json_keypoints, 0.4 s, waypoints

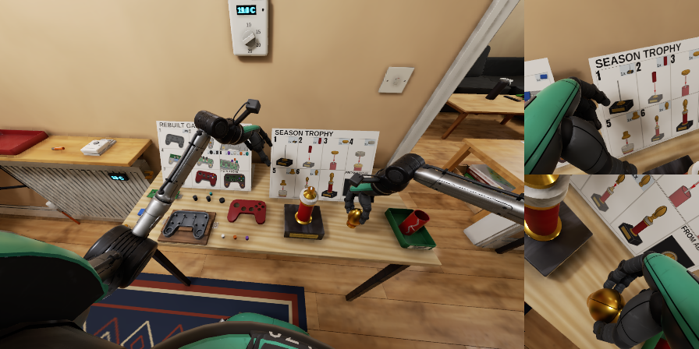R 473 -201 136, -35 -12 -93, 87 33 -37, 41, tips 15 17 124, 24 73 125, 7 74 125, -10 41 57, -22 41 52. L 548 105 280, 7 -58 -81, -99 -13 0, 59, tips 15 4 124, 15 -96 125, 6 -44 74, -10 -40 66, -21 -39 59. Base. Camera 99 19 626, 69 17 -70, 23 -97 -1
{"right": {"points": [515.4, -186.8, 246.9, 446.4, -211.3, 147.0, 499.6, -191.0, 124.1], "thumb": [14.8, 17.4, 124.4], "index": [23.5, 73.2, 125.4], "middle": [6.6, 74.4, 125.3], "ring": [-9.7, 41.2, 57.2], "little": [-21.5, 40.5, 52.2]}, "left": {"points": [539.7, 175.5, 377.2, 509.4, 100.5, 280.2, 587.3, 110.4, 280.1], "thumb": [15.2, 3.5, 124.2], "index": [14.6, -96.4, 125.2], "middle": [6.1, -43.6, 74.0], "ring": [-10.1, -40.4, 66.0], "little": [-21.2, -39.3, 59.3]}, "base": [0.0, 0.0, 0.000]}

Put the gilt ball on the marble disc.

{"right": {"points": [488.2, -145.0, 296.3, 454.8, -201.3, 192.9, 475.9, -162.1, 175.8], "thumb": [15.8, 32.4, 122.4], "index": [22.6, 66.1, 124.2], "middle": [6.5, 66.0, 123.2], "ring": [-10.6, 43.5, 55.4], "little": [-21.4, 41.1, 50.9]}, "left": {"points": [539.6, 175.6, 377.1, 509.7, 100.6, 280.1, 586.9, 110.4, 280.0], "thumb": [15.3, 3.5, 124.2], "index": [14.7, -96.6, 125.2], "middle": [6.1, -44.0, 72.4], "ring": [-10.1, -40.6, 65.1], "little": [-21.7, -39.4, 58.4]}, "base": [0.5, 0.1, 0.000]}
